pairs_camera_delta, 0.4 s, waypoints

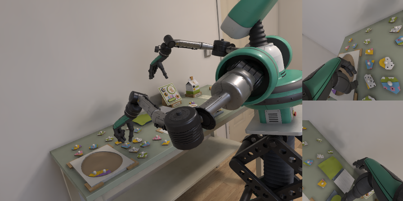R 43 -141 1269, 17 94 28, -78 -5 62, 96, tips 15 -12 123, 21 106 124, 4 106 125, -13 107 122, -28 104 102. L -113 178 971, 17 95 28, 94 -7 -33, 17, tips 15 -31 124, 24 -63 125, 6 -63 126, -10 -41 65, -21 -39 59. Base. Camera 1354, -17 -94 -28

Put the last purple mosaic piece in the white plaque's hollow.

R: position x=+0 y=+0 z=+0 rotation rx=-0.1 ry=+0.0 rz=+0.0 | L: position x=+1 y=-1 z=+0 rotation rx=+0.0 ry=+0.0 rz=+0.1 grip=+1 thumb thumb_x=+0 thumb_y=+0 thumb_z=+0 index index_x=+0 index_y=+0 index_z=+0 middle middle_x=+0 middle_y=+0 middle_z=+0 ring ring_x=+0 ring_y=+0 ring_z=+0 little little_x=-1 little_y=+0 little_z=-1 | base forward=+2 left=-8 turn_left=-11.2
